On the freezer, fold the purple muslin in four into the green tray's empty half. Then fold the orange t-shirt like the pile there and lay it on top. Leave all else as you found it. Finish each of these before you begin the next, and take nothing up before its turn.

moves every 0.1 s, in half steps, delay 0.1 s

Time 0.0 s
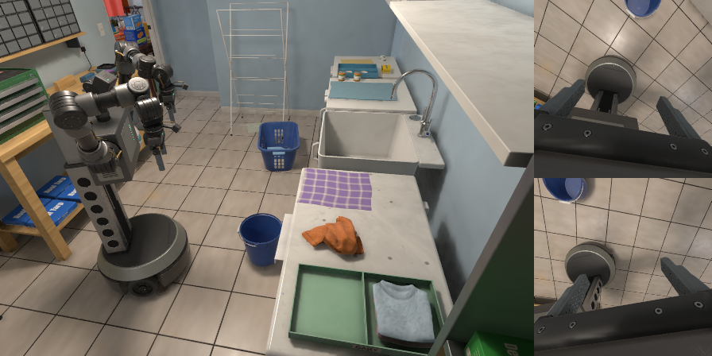C536 R395665510500600500520500402110e333603496 L380665612500600500520500402110e325596659

hold
B501500498
B502500492
B504500484
B507500476
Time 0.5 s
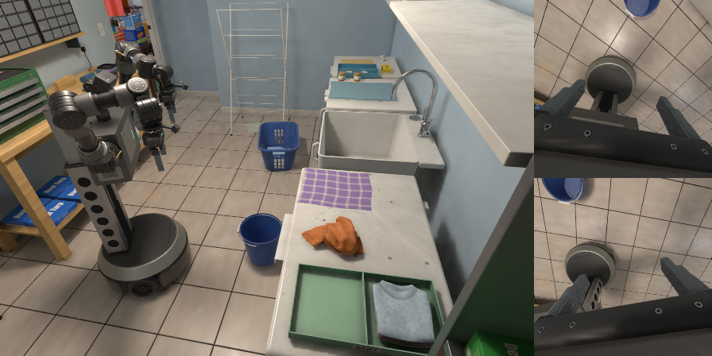C536 R394665509500600500518500402110e332603496 L381665611500600500518500402110e326596659

R498500498 L500500498 B509500469
B511500461
B513499454
B515499447
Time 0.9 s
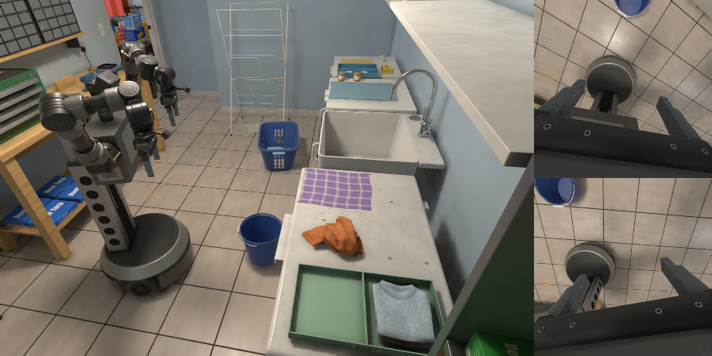C536 R387665498500600500508500400110e326603493 L385665601500600500508500400110e335596656

L500500498 B517499442
B518499437
R500500500 B520499431
R498500498 B521499428
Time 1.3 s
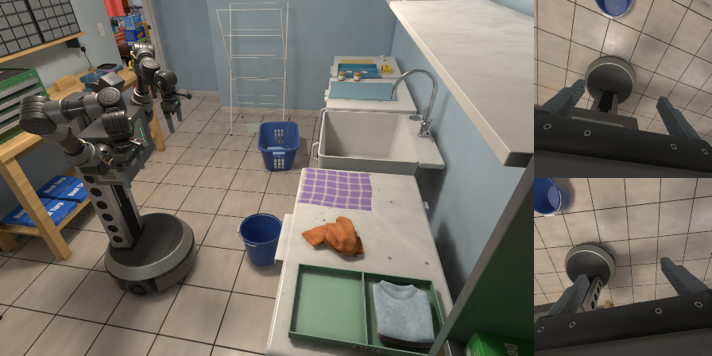C536 R374665482500600500490500400110e313603488 L390665583500600500490500401110e350596647

B522498424
B522498421
R498500500 B523498420
L498500500 B524498418
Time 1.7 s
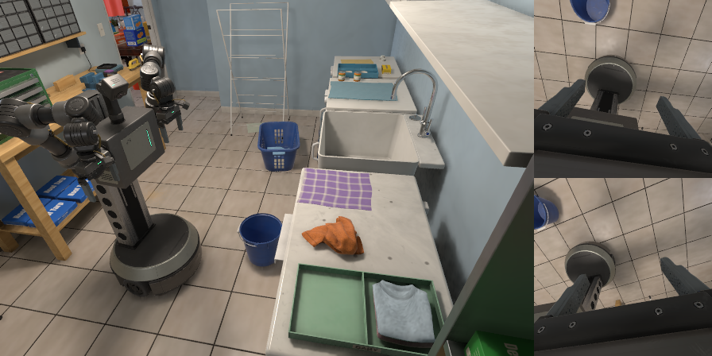C536 R352665465500600500467500406110e295603485 L392665560500600500467500406110e367596631

B524498417
B523498417
B523498419
B523498420
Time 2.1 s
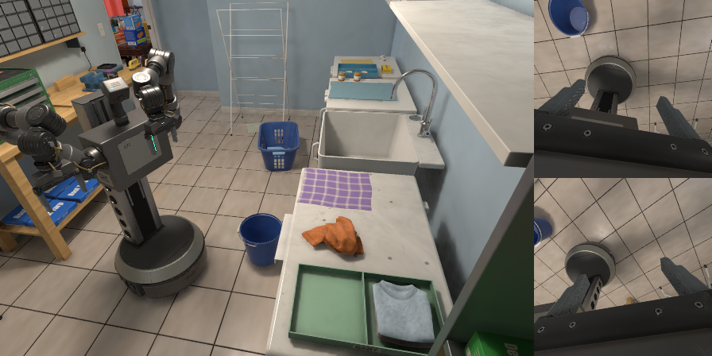C536 R325665453500600500444500417110e275603487 L388665535500600500444500417110e382596610

B522498423
B521498426
B521498430
B519498433
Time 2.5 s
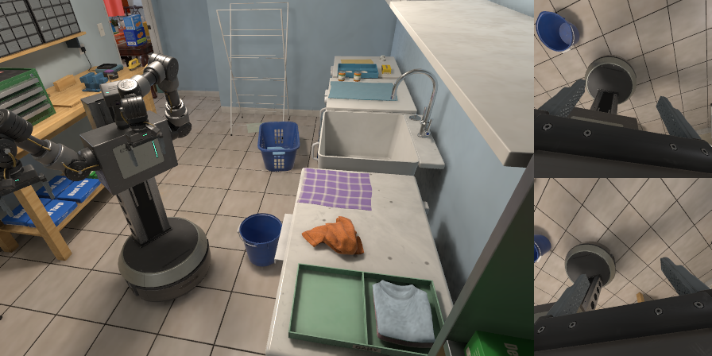C536 R299665448500600500427500432110e257603493 L379665513500600500427500432110e390596588

B518498438
B516498446
R502498500 L502498502 B514499452
B512499458
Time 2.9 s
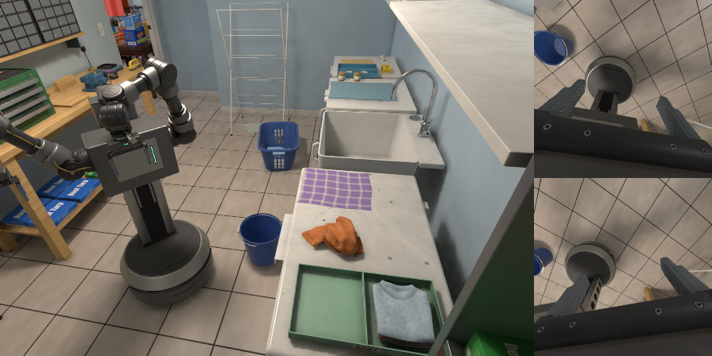C536 R278665449500600500416500447110e244603501 L368665498500600500415500447110e393596568

B510499463
R502500502 B508499470
B506499478
R502500500 B504499486
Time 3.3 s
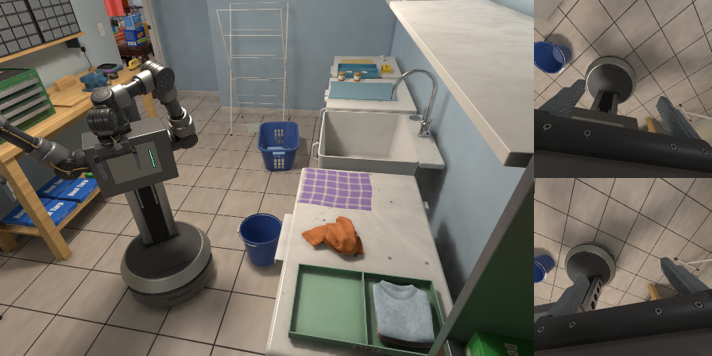C536 R266665451500600500410500455110e238603507 L361665491500600500410500456110e393596557

L504500503
B503499501
B510499509
B518499519
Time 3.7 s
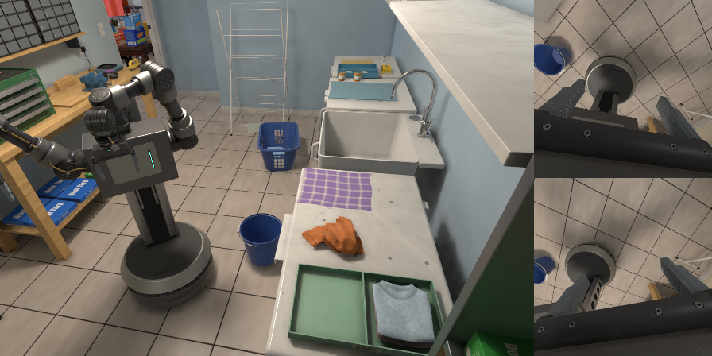C536 R265665451500600500410500457110e237603507 L361665490500600500410500457110e393596554

B526500530
R507502493 B534501540
B541501546
B547502552
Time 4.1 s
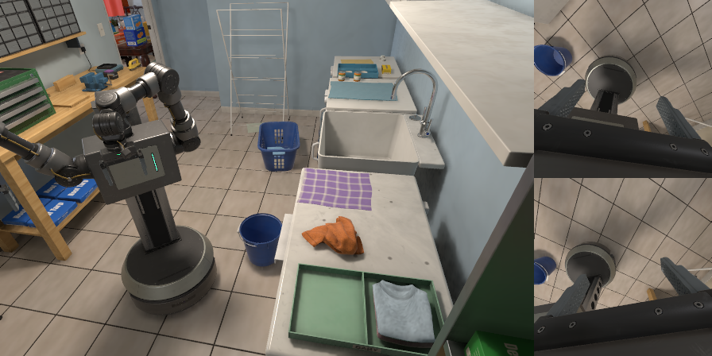C536 R281665435500600500413500450110e247603492 L373665481500600500413500450110e400596549

B553503559
L504500499 B559504564
B564504566
B566505567
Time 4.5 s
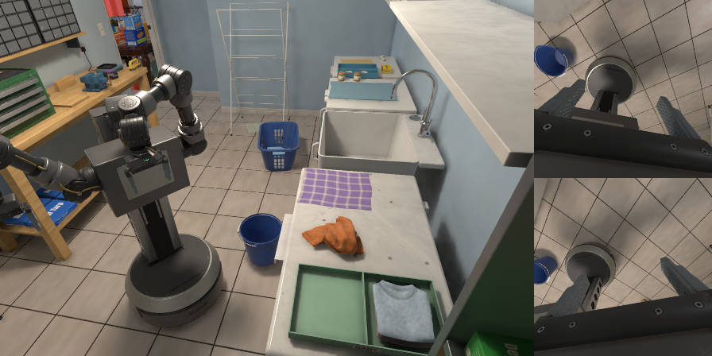C536 R312665412500600500421500438110e273603460 L396665470500600500421500438110e415596541

B569506571
R502498502 B570506571
R504498503 B572506569
L504502501 B571506567
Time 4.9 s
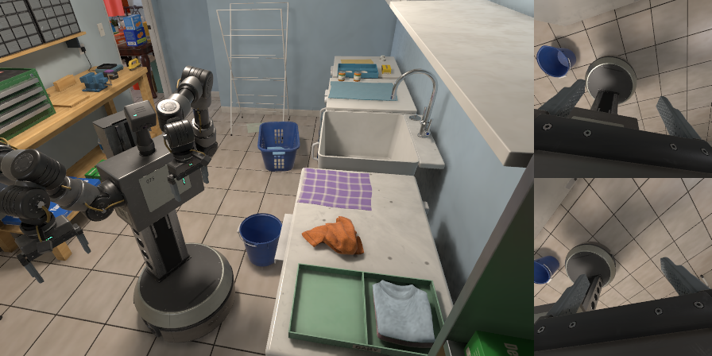C536 R363665386500600500436500423110e314603426 L433665461500600500436500423110e436596534

B570506567
B568505564
B564505558
B562505557
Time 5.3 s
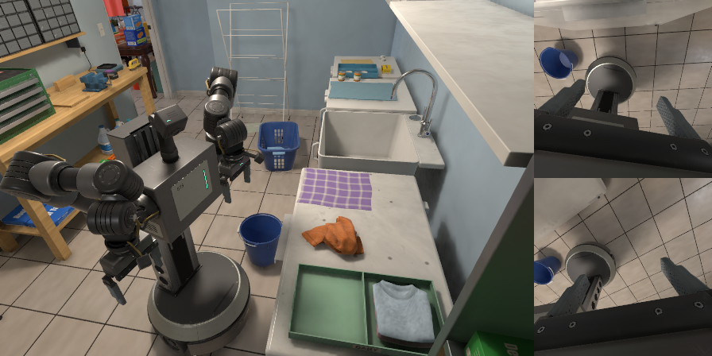C536 R425665370500600500455500411110e362603400 L476665459500600500455500411110e459596531

B557504552
B551503544
B545503541
R496498501 L496498501 B537503535
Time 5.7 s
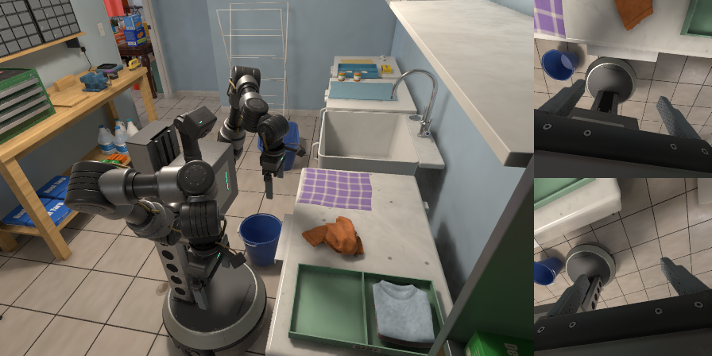C536 R470665367500600500470500405110e404603386 L506665463500600500470500405110e479596532

B530502527
R494498501 B523502518
B515502511
L494498497 B508501505
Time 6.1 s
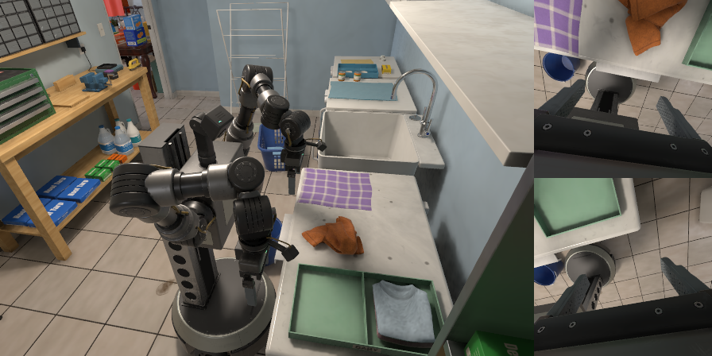C536 R493665369500600500478500402110e429603382 L521665468500600500478500402110e489596534

hold
hold
hold
hold
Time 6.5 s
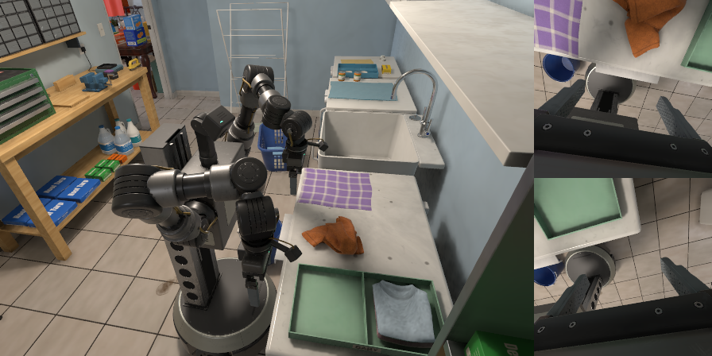C536 R493665368500600500478500403110e431603382 L521665467500600500478500403110e491596533

R502500500
hold
hold
hold
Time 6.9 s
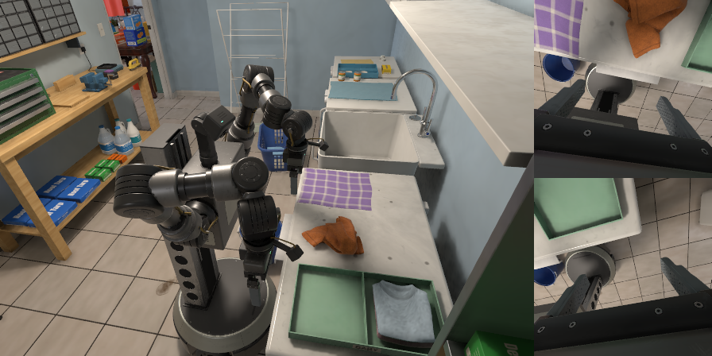C536 R494665369500600500478500402110e432603382 L522665468500600500478500402110e491596533

hold
B500500500
R500498500 L500498500
R500492500e500492500 L500492500e500492500
R500482500e500484500 L500484500e500482500
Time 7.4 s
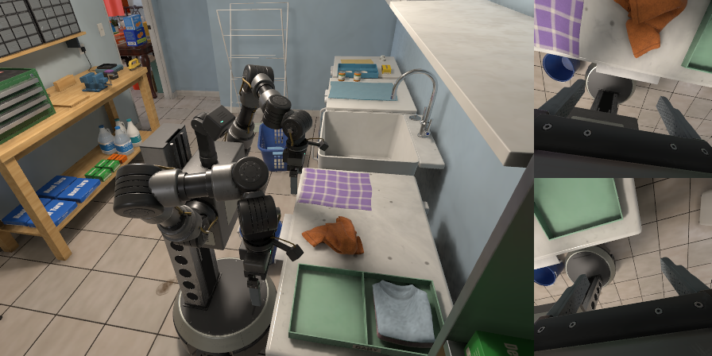C536 R494665369500600500478500402110e432603382 L522665468500600500478500402110e491596533

R500474502e500474498 L500474502e502474500
R500468502e500468498 L500468502e502466500
R500460500e500460500 L500460500e500460500
R500452500e500454502 L500452500e498456500
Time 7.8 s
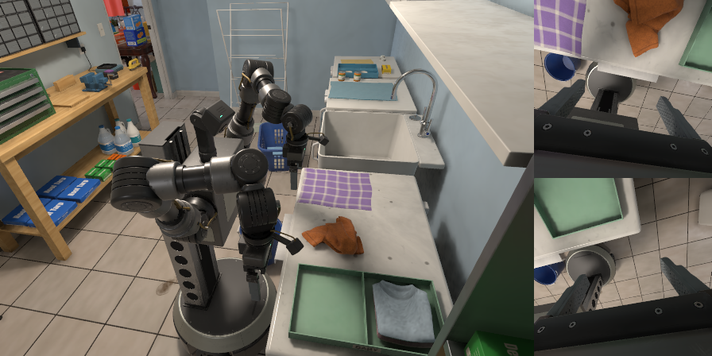C536 R494659369500600500478500402110e432598382 L522659468500600500478500402110e491592534

R500446500e501450506 L500446500e494454499
R500444500e503450509 L500444500e494452499
R500448500e501452506 L500448500e496454499
R500454500e500454500 L500454500e500456500
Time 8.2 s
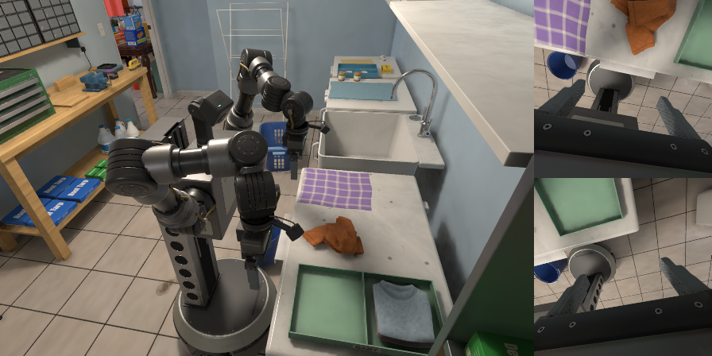C536 R494650369500600500478500402110e432588383 L522650468500600500478500402110e490583533

R500456500e500456498 L500456500e500454500
R500456500e500456500 L500456500e500454500
R500454502e500456500 L500454502e500454500
R500456502e500454500 L500454502e502454500
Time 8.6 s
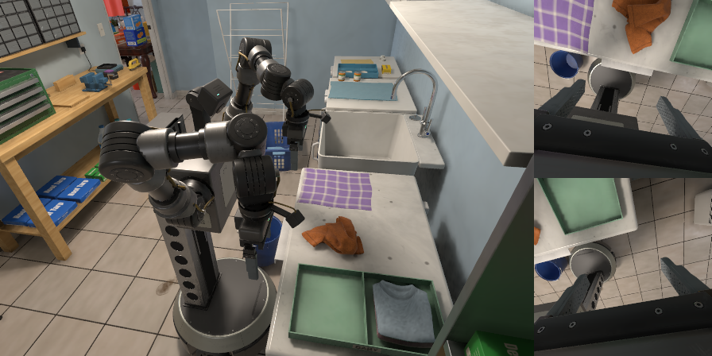C536 R493640369500600500478500402110e432579383 L522640468500600500478500402110e490574533

R500454502e500454500 L500454502e500454500
R500456500e500456500 L500456500e500454500
R500456500e500456498 L500458500e500456500
R500454500e500454500 L498454500e500456500
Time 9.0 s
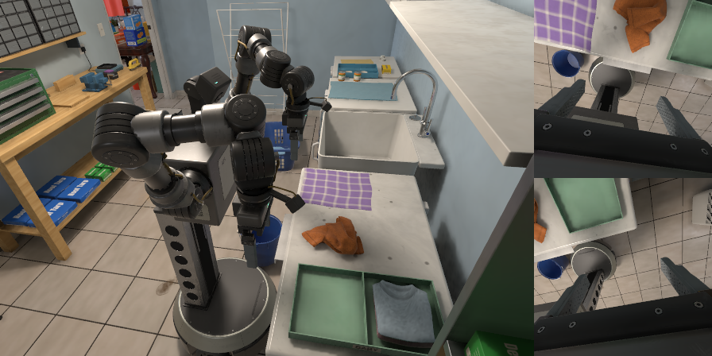C536 R493632369500600500478500402110e432570383 L522632468500600500478500402110e490565533

R500456500e500456500 L500454500e500456500
R500456500e500456500 L500456500e500456500
R500456500e500456498 L500458500e500456500
R500456500e498456498 L500458500e502456500
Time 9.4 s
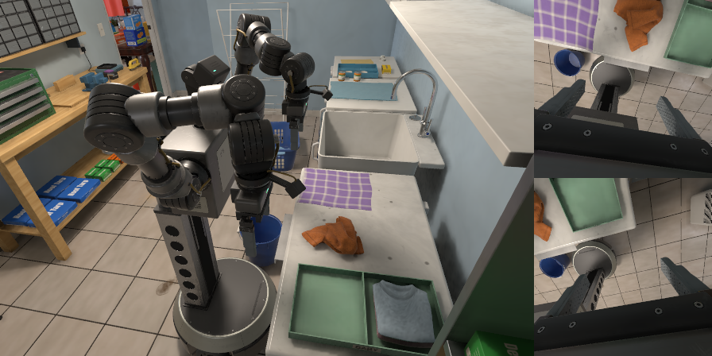C536 R493622369500600500478500402110e432562383 L522622468500600500478500402110e490556533

R500454500e500454500 L500454500e500456500
R500454500e500454500 L500454500e500454500
R500454502e500454500 L500452502e500454500
R500456502e498456500 L500456502e502454500
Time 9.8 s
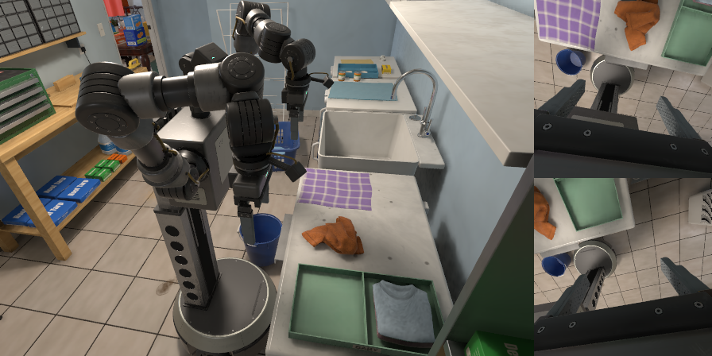C536 R494613369500600500478500402110e432553383 L522613468500600500478500402110e490547533

R500454500e500454500 L500454500e500454500
R500454500e500454500 L500454500e500454500
R500454500e500454500 L500452500e500454500
R500454502e500454500 L500454502e500454500
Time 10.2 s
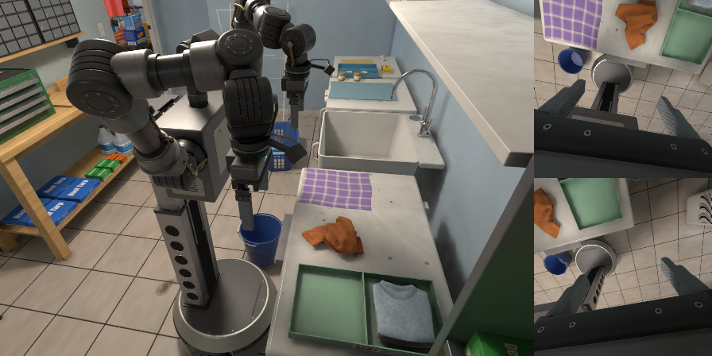C536 R494604369500600500478500402110e432543383 L522604468500600500478500402110e490538533

R500452502e500454500 L500454502e500454500
R500454500e500456500 L500456500e500454500
R500456500e500456498 L500456500e500456500
R500456500e500456500 L500456500e500456500
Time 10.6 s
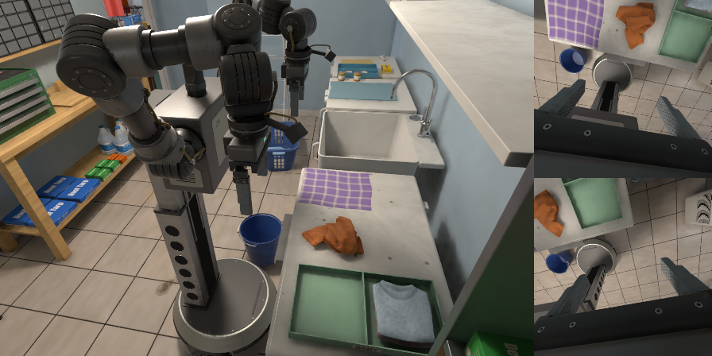C536 R494595369500600500478500402110e432534383 L522595468500600500478500402110e490529533

R500456500e500456500 L500454500e500456500
R500456500e500456500 L500456500e500456500
R500458502e498456498 L500458502e502456500
R500462502e497458493 L500462502e504456501
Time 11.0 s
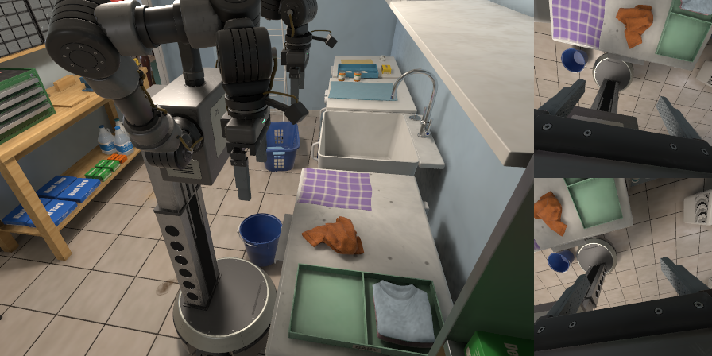C536 R494586369500600500478500402110e432526383 L522586468500600500478500402110e490520533

R500468500e496464489 L500468500e508458501
R500476500e497472493 L500478500e506470501
R500486500e498484498 L500486500e502484500
hold
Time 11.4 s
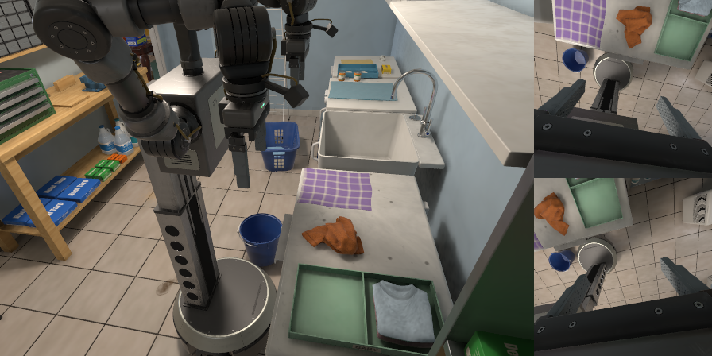C536 R494581369500600500478500402110e432518381 L522581468500600500478500402110e491512533

hold
hold
hold
R498500498
R494502491500502498500
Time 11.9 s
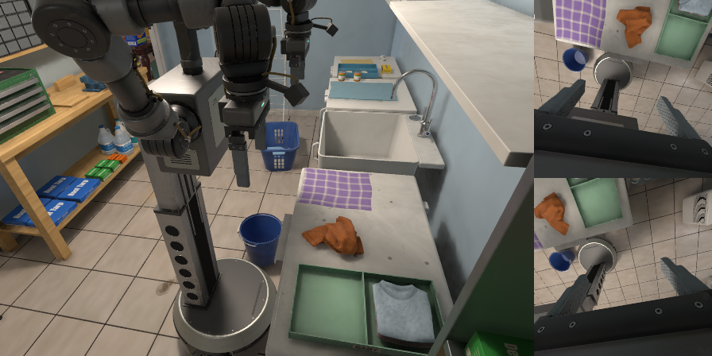C536 R494580369500600500478500402110e432518381 L522580468500600500478500402110e491511533

R489508480501504496500
R485514471501506492500
R480522462504506490500e461524469
R477530455504508489500e452532463
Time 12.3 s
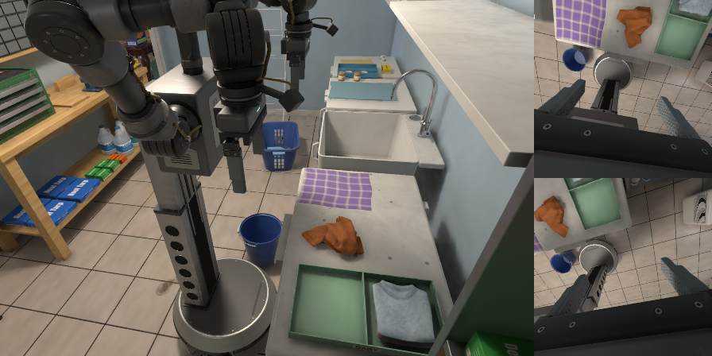C536 R492582366503600501476501403110e428520378 L522580468500600500478500402110e491511533

R476538451504510487500e446542458
R478548451507510483500e442554449
R482560452507510481500e439566445
R488572455510510479500e442578439
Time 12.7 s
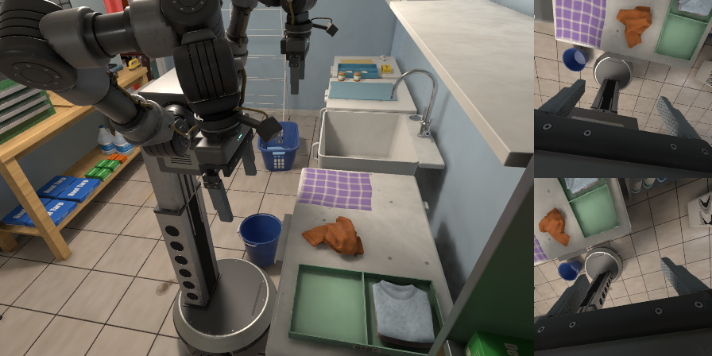C536 R488588358510599503471506404110e418528370 L522580468500600500478500402110e491511533

R496584463512510480500e446592436
R509592471512508478500e455604435 L500500500
R523600484514506476500e464616437
R537606498514506476500
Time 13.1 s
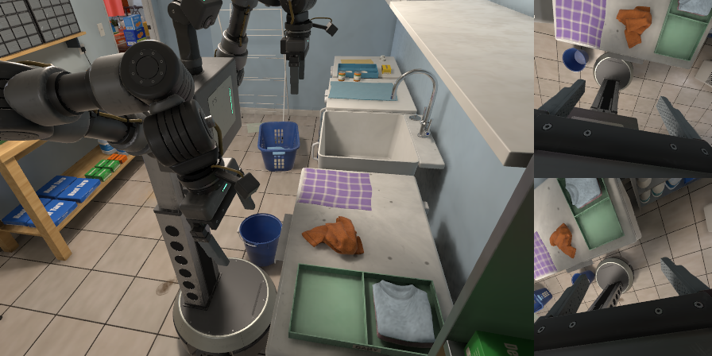C536 R486606348526596510466519408110e407546357 L522580468500600500478500402110e491511534

R551612513516506478500
R565616526516504480500e516634446
R575620538513504484500e537636452
R584624551510502490500e561638456
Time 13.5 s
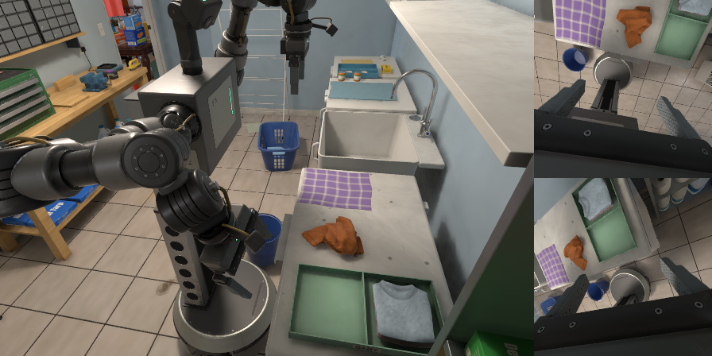C536 R495628350541589520467534412110e406571346 L521580468500600500478500402110e491511534

R588622564505500495500e582626464
R592614577498496498500e600614475
R594602588492494499500e614594488 Le502498500
R594584598486490498500e626574498
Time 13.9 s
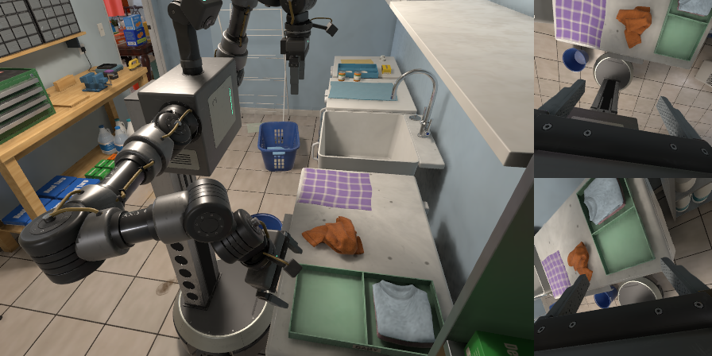C536 R513652362545586524469540414110e421597339 L522580467500600500478500402110e491511533

R593566604482486497500e637552508
R591550607477482494500e641534517
R586534600471480491500e643510527
R577518595468478488500e636494534
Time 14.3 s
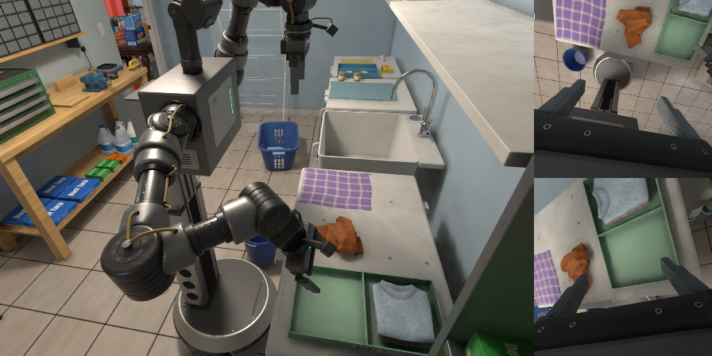C536 R532667382546587518478530407110e448609340 L522580468500600500478500402110e491511533

R570504587466478486500e629482541
R565494579464478484500e623468550
R559486567465480482500e611454552
R553478556465480482500e598448554
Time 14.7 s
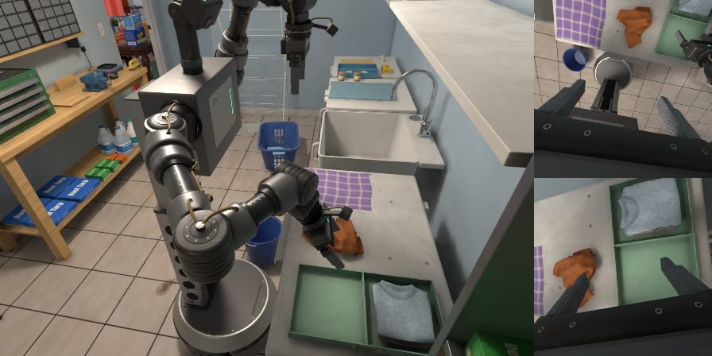C536 R547669399552585505495509401110e474606347 L522580468500600500478500402110e491511533

R547470547465480480500e586444554
R542466540465482480500e575444556 Le500500500
R535466531469484480500e564444552
R532464524473486481500e553446548
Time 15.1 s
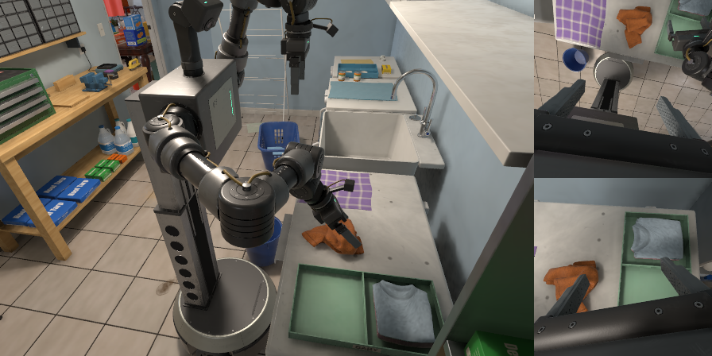C536 R557664409563577493508485401110e492596358 L522580468500600500478500402110e490512533

R525472519476488484500e539456541
R522472514480490486500e534462538
R515476509486492489500e523470528
R509484506489496492500e515476521
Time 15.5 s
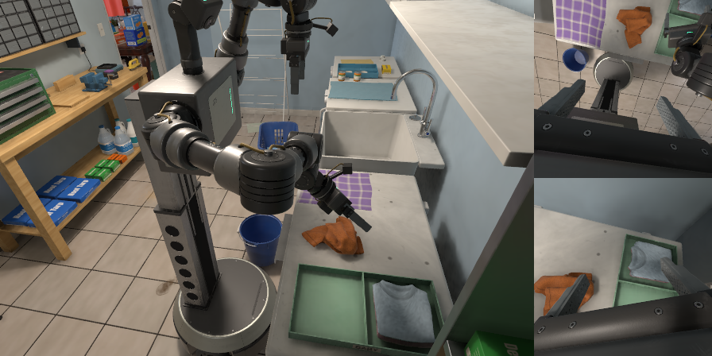C536 R562657413572568486513467407110e501586367 L522580468500600500478500402110e491511533

R506490503495498495500
hold
hold
hold
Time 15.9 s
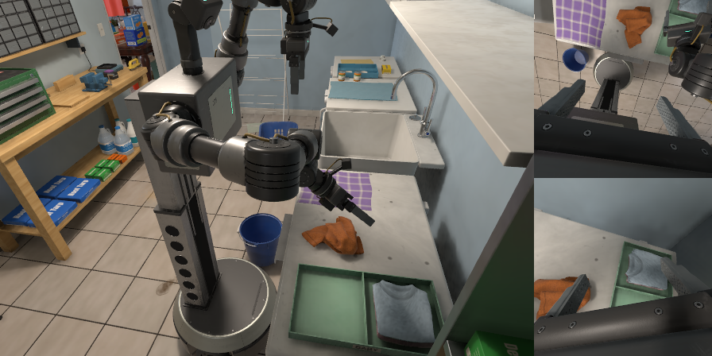C536 R564655413575564485514462409110e502583369 L522580468500600500478500402110e491511533

hold
L500500502500498500500
L502502502500494500500
L506504503500488500500
L509506506498482502500
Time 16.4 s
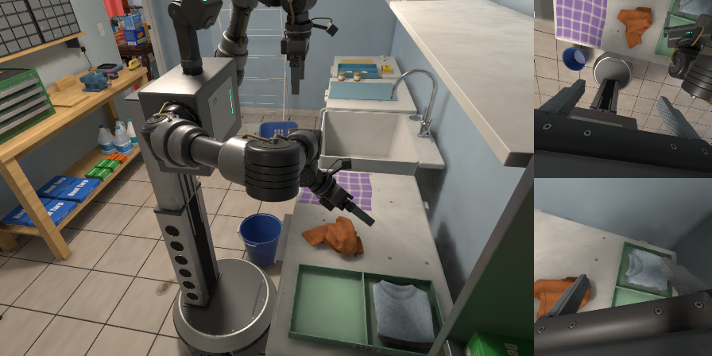C536 R564655413575564485514462408110e502583369 L522580468500600500481500402110e491511534

L511508506498474502500
L513512508498468502500
L516514511498462500500e514502511
L518516513498456502500e518502515
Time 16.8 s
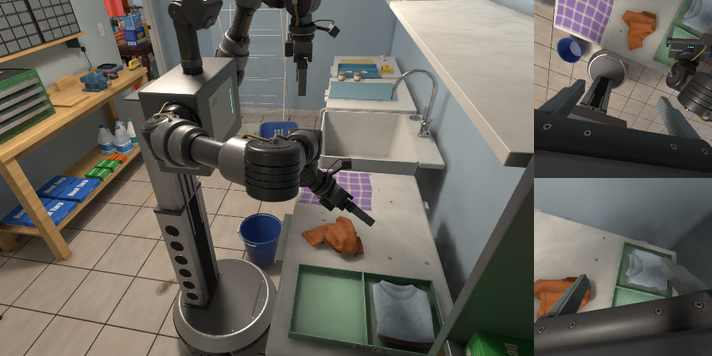C536 R564655413575564485514462408110e502583369 L524582469499600499499499400110e495512535

L520516516498452502500e522504516
L522520516497446504500e529508517
L525524519497440504500
L527528521499434504500
